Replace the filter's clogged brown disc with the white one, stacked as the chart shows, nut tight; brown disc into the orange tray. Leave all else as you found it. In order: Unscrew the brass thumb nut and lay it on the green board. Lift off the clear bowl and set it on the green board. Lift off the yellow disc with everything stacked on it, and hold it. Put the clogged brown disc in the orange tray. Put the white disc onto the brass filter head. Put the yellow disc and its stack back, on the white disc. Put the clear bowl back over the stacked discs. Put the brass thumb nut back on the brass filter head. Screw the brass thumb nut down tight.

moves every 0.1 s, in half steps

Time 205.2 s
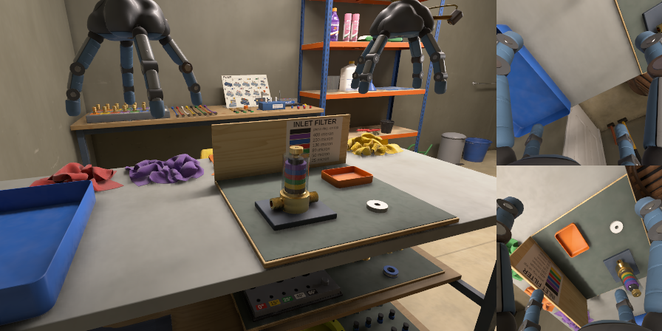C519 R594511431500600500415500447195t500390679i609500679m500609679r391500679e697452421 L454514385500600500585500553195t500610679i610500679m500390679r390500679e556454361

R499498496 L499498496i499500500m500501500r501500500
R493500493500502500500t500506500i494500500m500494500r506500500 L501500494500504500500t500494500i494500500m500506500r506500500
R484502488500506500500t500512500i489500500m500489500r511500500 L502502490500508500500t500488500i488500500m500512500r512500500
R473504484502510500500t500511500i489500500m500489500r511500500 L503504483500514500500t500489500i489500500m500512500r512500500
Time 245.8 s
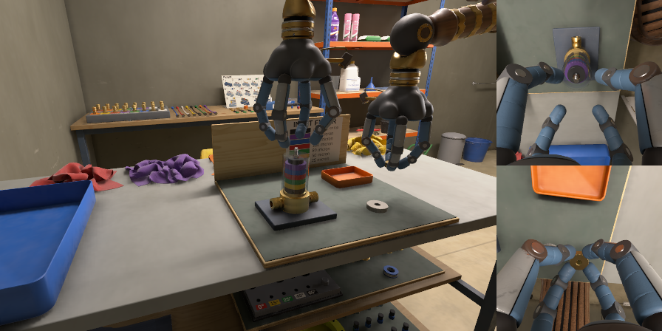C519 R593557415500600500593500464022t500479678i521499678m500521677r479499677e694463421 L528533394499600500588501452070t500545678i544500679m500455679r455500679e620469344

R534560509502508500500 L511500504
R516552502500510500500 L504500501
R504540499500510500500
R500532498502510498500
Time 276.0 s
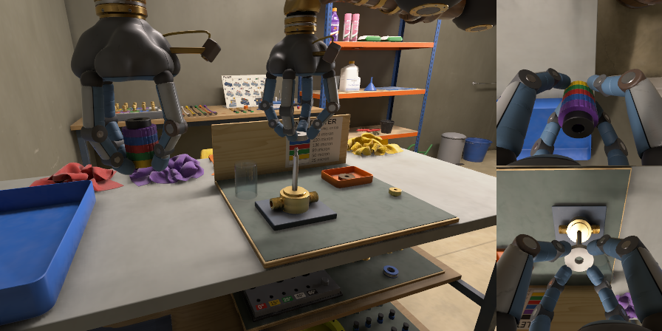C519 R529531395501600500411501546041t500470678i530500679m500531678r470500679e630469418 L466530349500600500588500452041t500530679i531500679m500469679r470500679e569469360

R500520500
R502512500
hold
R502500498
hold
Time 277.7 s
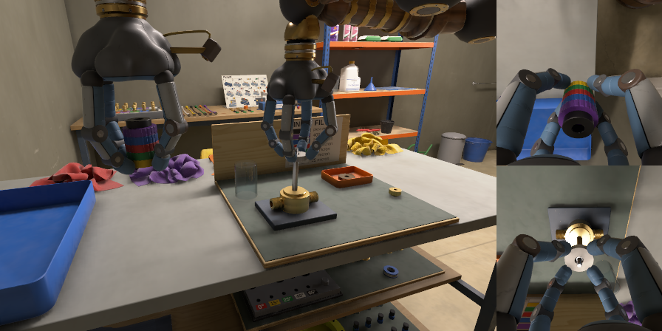C519 R530543395500600500411500546041t500470678i530500679m500531678r470500679e631475417 L466530349500600500588500452041t500530679i531500679m500469679r470500679e569469360

R502544498e499522494
R502550498e499528492
R502550498e499528492
R502548498e499526492
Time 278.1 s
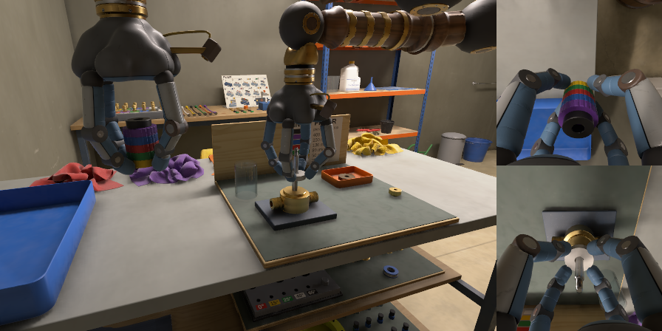C519 R530554395500600500411500546041t500470678i530500679m500531678r470500679e632480416 L466530349500600500588500452041t500530679i531500679m500469679r470500679e569469360

R502538498
R500528498 Lr507500497
R502518498
R502508498
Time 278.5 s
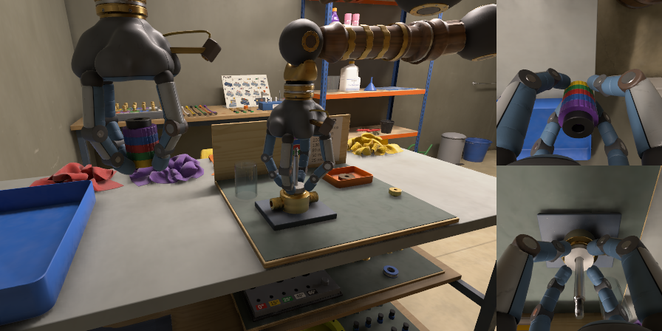C519 R530560395500600500411500546041t500470678i530500679m500531678r470500679e632484415 L466530349500600500588500452041t500530679i531500679m500470679r470501679e569469360

R502502498
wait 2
Rt500506498i492501497m500492497r509500496
R500500498498500500500t500502499i497500499m500497499r503500499
Rt500499500i501500500m500501500r499500500
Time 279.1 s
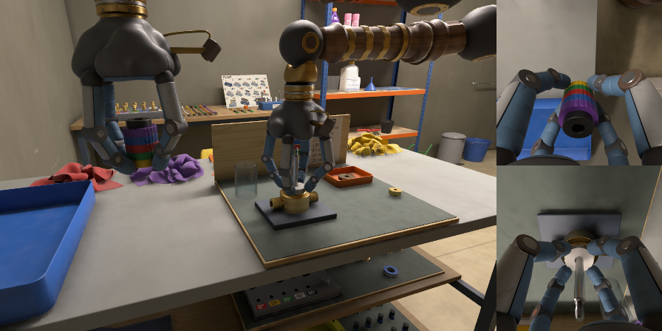C519 R530560395500600500411500546041t500470679i530500679m500531679r469500679e632484415 L466530349500600500588500452041t500530679i531500679m500470679r470501679e569469360

Rt500499500i501500500m500501500r499500500
Rt500498500i502500500m500502500r498500500
R502498498t500498500i502500500m500502500r498500500
R502488498t500494500i506500500m500506500r494500500
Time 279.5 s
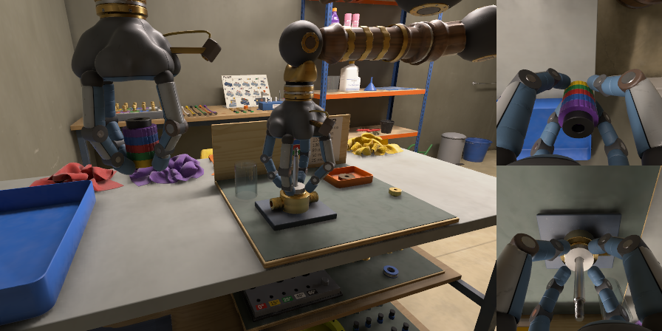C519 R530560395500600499411500546046t500468679i532500679m500533679r467500679e632485415 L466530349500600500588500452041t500530679i531500679m500470679r470501679e569469360

R502478498t500493500i507500500m500507500r493500500
R502472498m500505500
R500472498
R500468498
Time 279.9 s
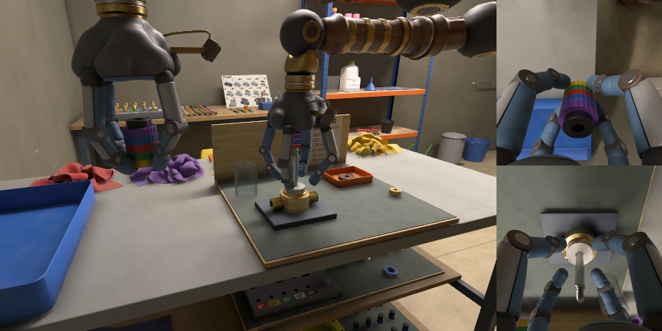C519 R530555395500600500411500546059t500461679i539500679m500539679r461500679e632482415 L466530349500600500588500452041t500530679i531500679m500470679r470501679e569469360

R500462498e493476505 L504498499
R502442498e493466507 L513498506
R502422500e495460509 L527498518500500502500
R506408501e497456509 L547498531e548498497
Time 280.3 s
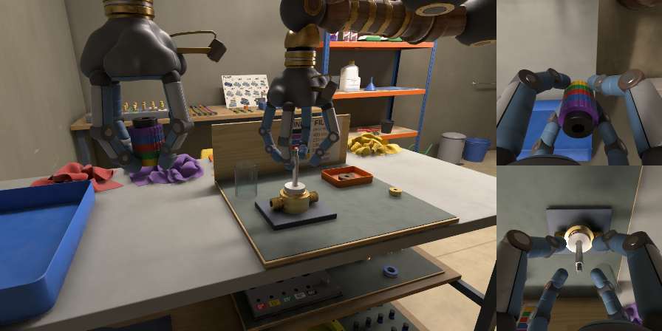C519 R530543395500600500411500546059t500461679i539500679m500539679r460500679e632475417 L468530351500600500588500452041t500530679i531500679m500470679r470501679e572469359

R519408503e506456511 L563498541e558498493
R550434512 L575496551e567498490
R581470524 L582498558e575496486
R598494529 L586498562
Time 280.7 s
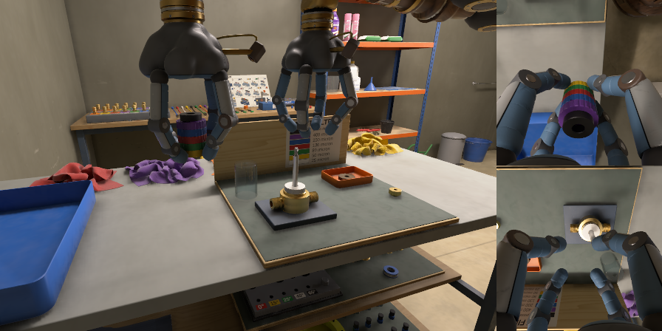C519 R537529398500600500411500546059t500461679i539500679m500539679r460500679e641469421 L482530360499600500588501452041t500530679i531500679m500470679r470501679e589468357

R600506529 L586498562r507498497
R597520527e596516507 L584498560e564494480
R593530526e595516501 L582500558e560490481
R589538525e592522496 L582500558
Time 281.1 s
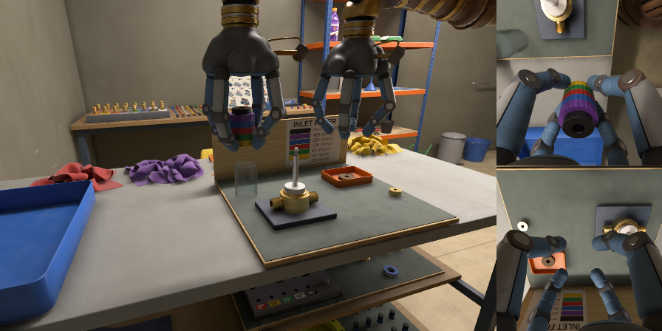C519 R562533405499600500411499546059t500461679i539500679m500539679r460500679e664473423 L503530376499600500588501452041t500530679i531500679m500469679r470500679e605467352

R587546525 L580498559
R583552524 L577498555
R578558522 L570500548
R574558519e574528479 L557498540
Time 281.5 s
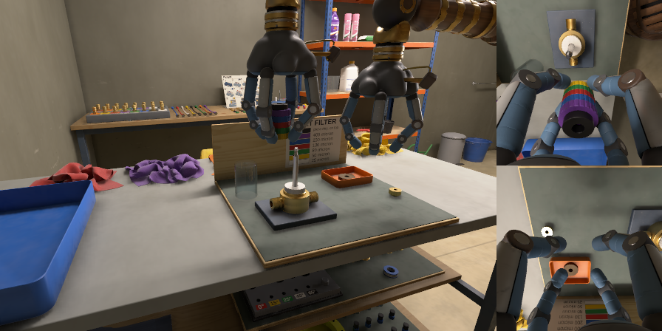C519 R581545411499600499411500546059t500461679i539500679m500539679r460500679e684480419 L521530389499600500588501452041t500530679i531500679m500469679r470500679e616467346

R568556518e568520479 L545498531
R557548515 L532504521
R546540511 L523512515e504502497
R533528507 L513520506e498502500
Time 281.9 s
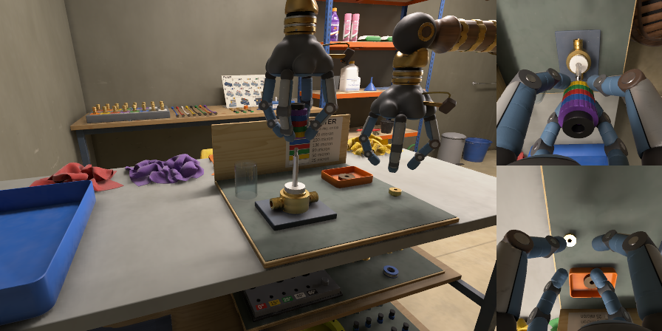C519 R594556415499600499411500546059t500461679i539500679m500539679r460500679e698484415 L529531395499600500588501452041t500530679i531500679m500469679r470500679e620467344

R523520505 L504524501
R514512502 L500518498
R508506501 L499510496
L499504496
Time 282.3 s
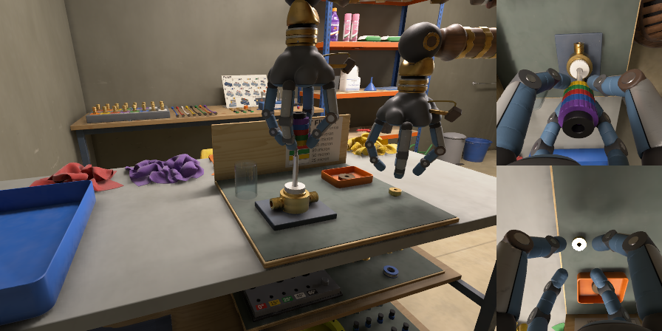C519 R598560416500600499411500546059t500461679i539500679m500539679r460500679e702486413 L530536395499600500588501452041t500530679i531500679m500469679r470500679e621469343

hold
hold
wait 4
L497498496
hold
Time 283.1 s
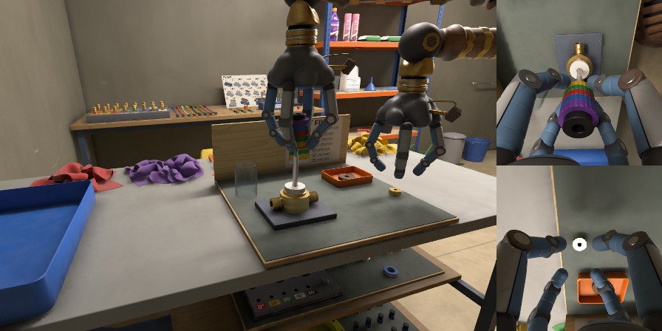C519 R598560416500600499411500546059t500461679i539500679m500539679r460500679e701486413 L530536395499600500588501452041t500530679i531500679m500469679r470500679e620469343

hold
hold
L499506496
L501518496500500498500
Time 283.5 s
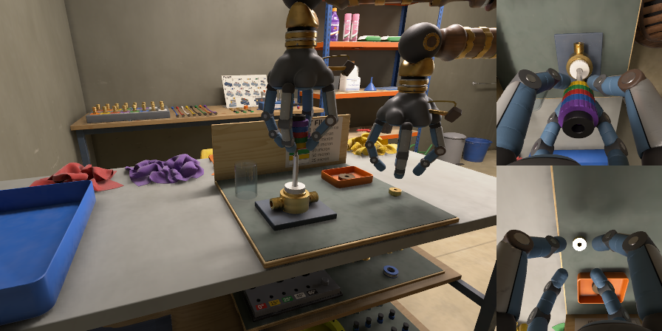C519 R598560416500600499411500546059t500461679i539500679m500539679r460500679e701486413 L530537395500600500588500452041t500530679i531500679m500469679r470500679e620470343

L501524496
L499526496
L497528496
L499532496
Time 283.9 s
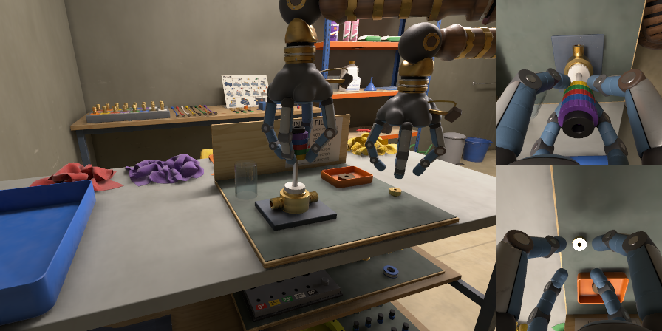C519 R598560416500600499411500546059t500461679i539500679m500539679r460500679e701486413 L530544395500600500588500452041t500530679i531500679m500469679r470500679e620473343

L499534496e496514499
L500536498e494516499
L500540498e492522499
L499546496e493524497
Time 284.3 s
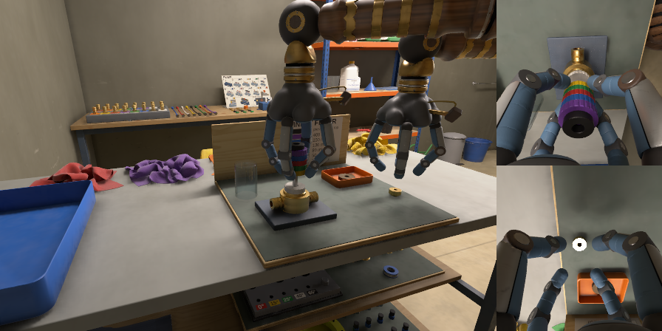C519 R598560416500600499411500546059t500461679i539500679m500539679r460500679e701486413 L530553395500600500588499452041t500530679i531500679m500469679r470500679e619477342

L500538498e495520497
L499528496r507500497e494516499
R499498496 L499516496
L500508498
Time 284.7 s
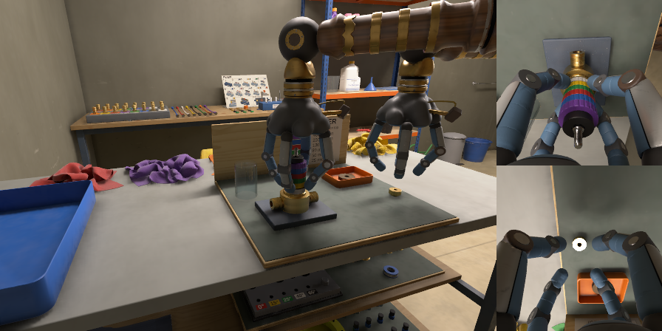C519 R598560416500600499411500546059t500461679i539500679m500539679r460500679e701486413 L530559395500600500588500452041t500530679i531500679m500470679r470500679e619481341

hold
hold
hold
R500498498502486500500t500502500i496500500m500497500r503500500 Lt500495498i493500497m501508497r505499498
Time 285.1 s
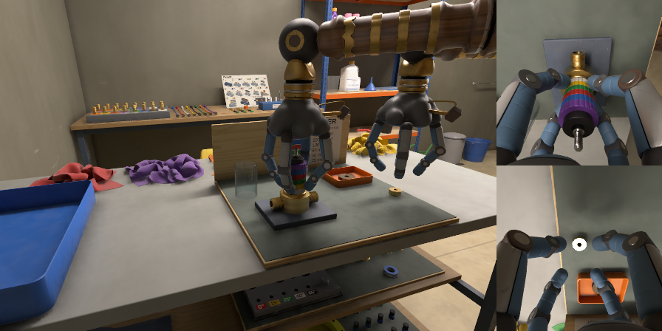C519 R598560416500600499411500546059t500461679i539500679m500539679r460500679e701486413 L530559395500600500588500452041t500530679i531500679m500470679r470501679e619481341

R500500498502468500500t500505500i494500500m500495500r505500500 L499498496500500502500t500498499i498500499m500503499r502500499
R499500496502450500500r505500500 Lt500501500i501500500m500499500r499500500
R499498496500438500500t500505500i494500500m500495500r506500500e496470511 Lt500502500i501500500m500499500r499500500
R500498498500432500500t500505500m500495500r506500500 Lt500502500i502500500m500498500r498500500
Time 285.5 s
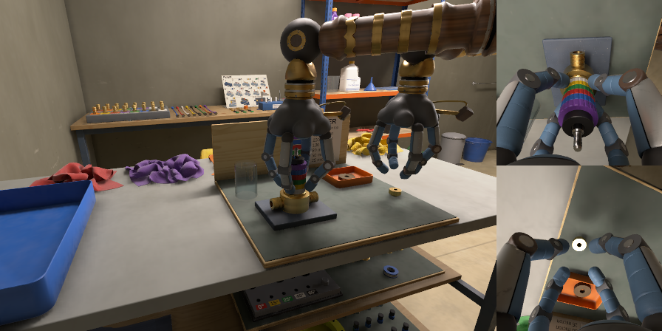C519 R598560416500600500400500505047t500467679i533500679m500534679r466500679e701481415 L530559395499600500588501452045t500532679i533500679m500468680r469500679e619481341

R500500498500430500500t500502500i496500499m500497499r504500499 L500498498t500502500i502500500m500498500r498500500
R499500496500432500500t500505498i491500496m500492497r508500497 L500488498t500505500i505500500m500494500r494500500
R500498498500432500500t500501500i498500499m500498499r502500499e493472509 L500478498t500510500i510500500m500490500r489500500
R500498498500432500500t500503498i495500498m500495498r505500498 L499474496t500511500i510500500m500489500r489500500
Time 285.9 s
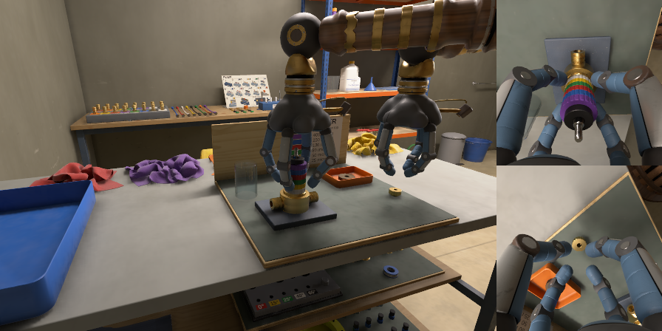C519 R598560416500600500412500453038t500471678i527500677m500528677r472500677e700475416 L530557395499600500588501452060t500540679i540500679m500461679r461500679e619480341

R500498498500432500500t500505498i493500497m500493497r507500497 L499472496
R497498496500430500500t500499501i504500502m500502502r497500502 L500468498t500503500
R499500496500430500500e491474507 L500462498m500499499
R500500498500432500500 L499442496e498466510
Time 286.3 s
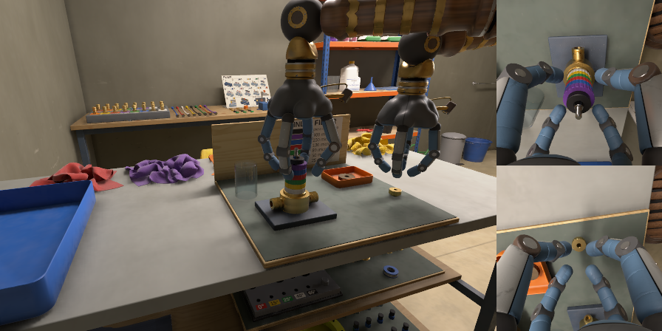C519 R598561416500600500448500414039t500470678i529500679m500529679r471500679e699469418 L530549395499600500588501452070t500545679i545500679m500455679r456500679e620477342

R500498498500432500500 L498422498e498456512
R500498498502432500500 L492410503e492454515
R499498496500432500500 L483412511e479456521
R499498496500432500500 L459442533e451466534
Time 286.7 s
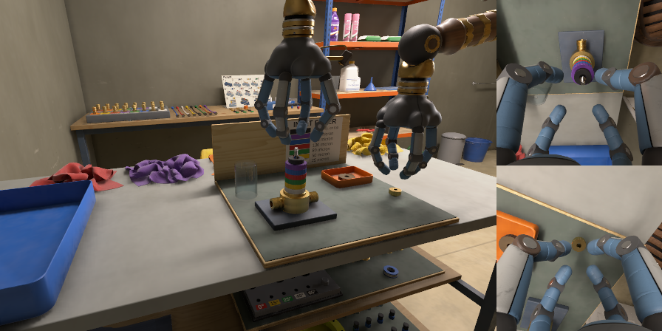C519 R598560416500600500492500400040t500470679i530500679m500530679r470500679e698464419 L528532397499600500588501452070t500545679i545500679m500455679r456500679e619467345

R500500498500432500500 L434476555e420480545
R498500498500430500500 L423498563e408490545
R498498498500430500500 L423506563e407496539
R499498496500432500500 L430522557e408506532
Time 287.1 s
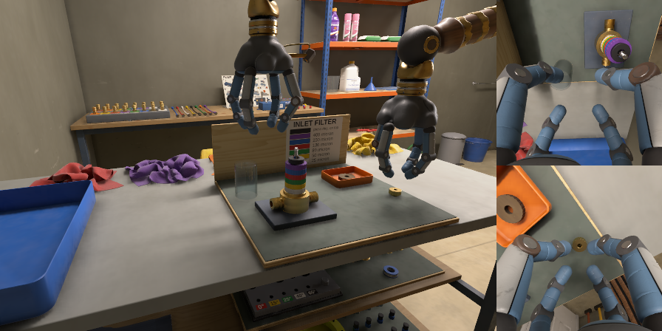C519 R597561416500600500550500414040t500470679i530500679m500530679r470500679e696459420 L510530412500600499588500452070t500545679i545500679m500455679r456500679e601464354

R501496496500432500500 L441534548e420514522
R502496498500432500500 L459544533e439520513
R502498498500434500500 L477550520
R500498498500446500500 L489544508
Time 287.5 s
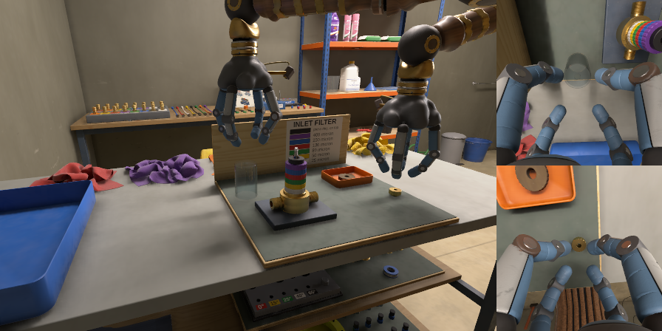C519 R598561416500600500586500449040t500470679i530500679m500530679r470500679e695455421 L502540419500600499588500452070t500545679i545500679m500455679r456500679e587467357

R499498496500462500500 L496534501
R499498496500480500500 L498520498
L499512496
hold
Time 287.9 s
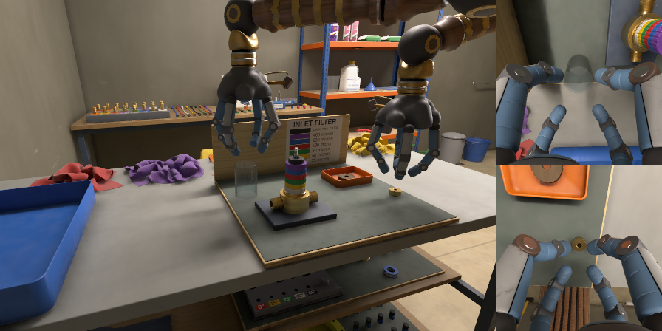C519 R598561416500600500592500461040t500470679i530500679m500530679r470500679e695454421 L502544419499600500588500452070t500545679i545500679m500455679r456500679e586470357

L500500498
hold
hold
L499518496
L501536496500500498500
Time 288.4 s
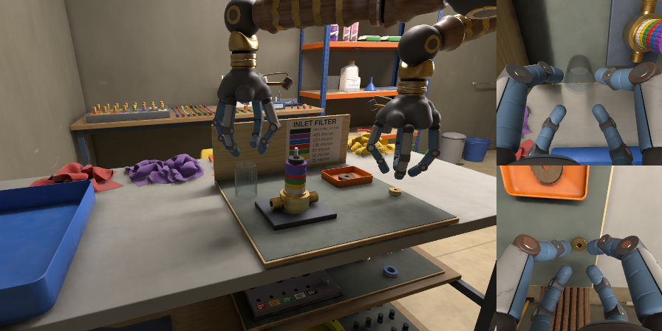C519 R598561416500600500592500461040t500470679i530500679m500530679r470500679e695454421 L502546419499600500588500452070t500545679i545500679m500455679r456500679e586471357

L499548496e486520498
L500552498e486522498
L499544496e488522498
L499530496
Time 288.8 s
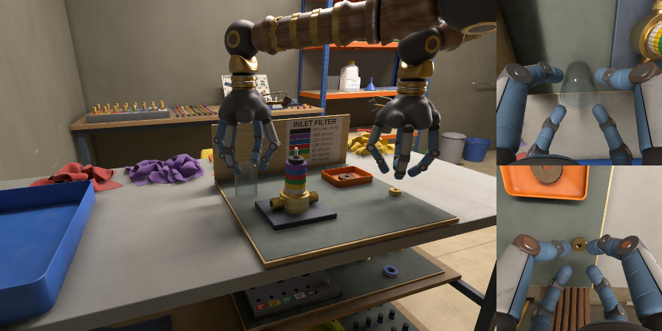C519 R598561416500600500592500461040t500470679i530500679m500530679r470500679e695454421 L502557419500600499588499452070t500545679i545500679m500455679r456500679e585476356

L502518498
L502510498
hold
hold
